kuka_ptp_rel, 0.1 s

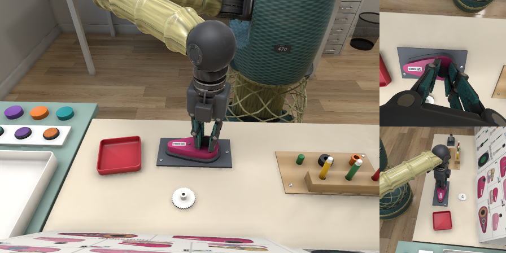R joints 118 47 69 104 108 86 -121, 728 -221 856, 0 0 -100, 11 99 0, 21. Torso joints 396. Camera 1164 -184 1311, -71 -12 -69, -17 99 -1

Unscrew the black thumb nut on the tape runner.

PTP_REL {A1 -0.49, A2 0.07, A3 0.65, A4 -0.06, A5 -0.28, A6 0.34, A7 -9.31}
GRIP(0.0)
